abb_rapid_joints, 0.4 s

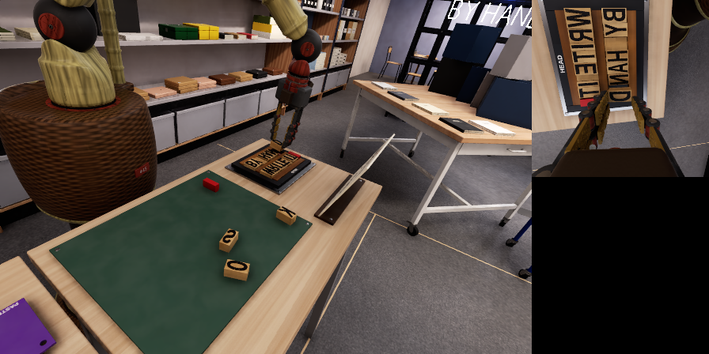R joints -20 24 30 83 6 48 123, 576 221 66, -11 4 -99, -95 29 12, 41. Torso joints 255. Base. Camera 745 -567 411, -21 82 -53, 94 32 12
MoveAbsJ [-20.0,24.2,30.1,83.1,5.9,47.8,122.6], vmax, fine, tool0;
g_MoveTo 41.0;
Set_torso [254.6];
Set_base [0.0,0.0,0.0];

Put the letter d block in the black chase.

MoveAbsJ [-20.0,24.9,30.5,82.9,5.8,47.0,122.0], vmax, fine, tool0;
g_MoveTo 37.3;
Set_base [-0.1,0.0,0.0];
